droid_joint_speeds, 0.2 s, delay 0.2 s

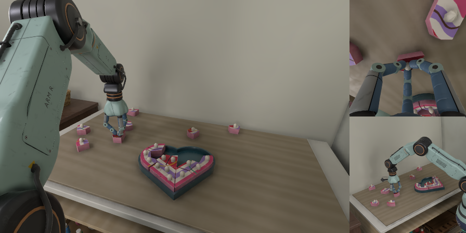R joints 51 40 76 10 57 83, 357 -465 47, 0 0 -100, -76 -65 0, 9, tips 0 -12 143, 12 6 143, -10 6 144. Torso joints 163. Base. Camera -280 -14 452, 55 -73 -40, -79 -61 2

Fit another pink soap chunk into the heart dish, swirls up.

[0.04, -0.09, 0.02, 0.00, 0.08, -0.16, 1.00, 0.000, 0.006, -0.005, -0.005, -0.005, -0.005, 0.005, -0.005, -0.005, 0.000, 0.000, 0.000, 0.00]
